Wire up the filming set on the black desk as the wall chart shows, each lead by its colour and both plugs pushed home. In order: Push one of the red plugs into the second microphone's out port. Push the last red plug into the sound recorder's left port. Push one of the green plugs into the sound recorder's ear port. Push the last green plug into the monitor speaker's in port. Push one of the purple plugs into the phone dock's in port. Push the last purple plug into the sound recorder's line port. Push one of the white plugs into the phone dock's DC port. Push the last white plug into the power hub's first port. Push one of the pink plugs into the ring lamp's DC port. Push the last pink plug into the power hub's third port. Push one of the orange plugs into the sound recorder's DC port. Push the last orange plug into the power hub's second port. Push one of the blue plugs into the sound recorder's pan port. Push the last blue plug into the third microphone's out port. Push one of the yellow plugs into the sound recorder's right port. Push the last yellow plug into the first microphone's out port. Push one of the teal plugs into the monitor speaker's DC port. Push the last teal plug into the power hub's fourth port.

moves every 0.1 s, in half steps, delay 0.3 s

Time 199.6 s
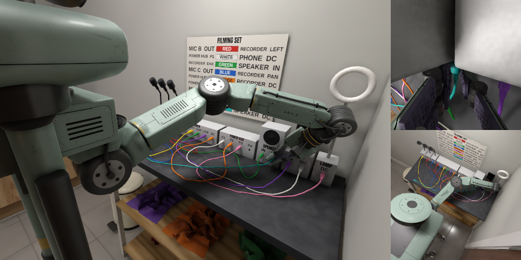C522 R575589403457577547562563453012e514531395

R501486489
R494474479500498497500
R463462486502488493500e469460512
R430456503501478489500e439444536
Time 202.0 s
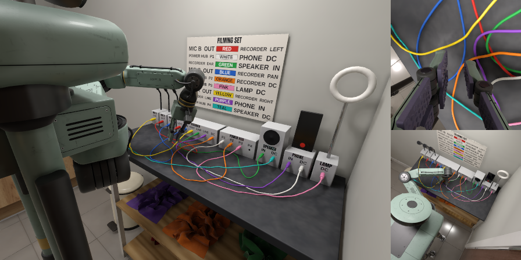C522 R478580426470594515592524532020e409525419

R398502533501472489500e411538431
R396504533501472486500e421520415
R396504533501472486500e432504406
R394504531503472487500e444510414
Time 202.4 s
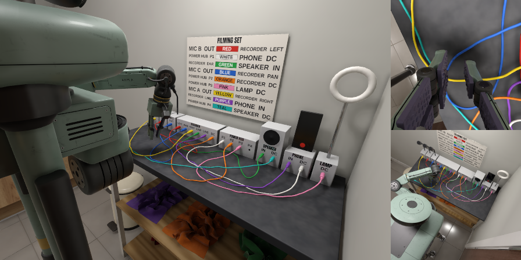C522 R456580433477597510585515551020e386530405

R399514530501474489500e449534431
R400526529501474489500e455544438
R416536524502476490500e465542451
R433540518504480492500e474536459
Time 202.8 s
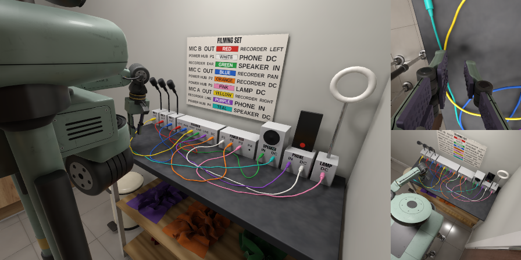C522 R437581439484598508576507565020e371534387

R459530513501488494500
R478518508500494497500
hold
R497502500
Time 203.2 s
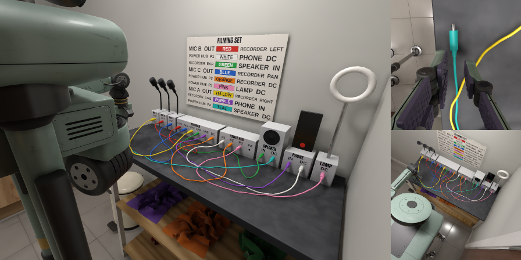C522 R418589444491599506563501578020e363543375

hold
hold
R498512504
R496524508500498500500
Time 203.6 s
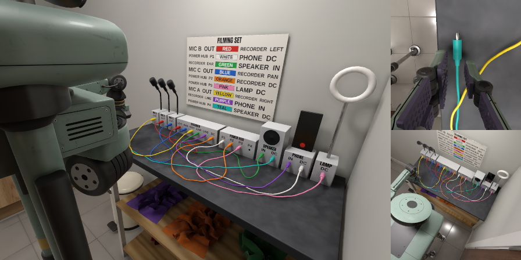C522 R416590445492599506562500579020e362545374

R496530508
R497530505
R498524501
R498516501
